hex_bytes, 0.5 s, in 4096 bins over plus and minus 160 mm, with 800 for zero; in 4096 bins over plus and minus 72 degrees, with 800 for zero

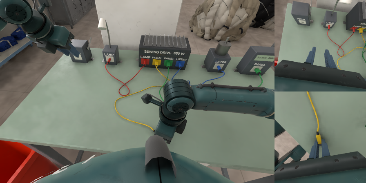R 92 439 194, 0 100 0, 45 0 89, 11. L -238 263 425, 13 86 49, 97 0 -25, 30. Base. Head 7 48. Camera 1274, 0 74 67, 100 0 0

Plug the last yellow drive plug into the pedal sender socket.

9338DC4586B282E694FFF8789C97DA66D7E488DBAB800800800800800
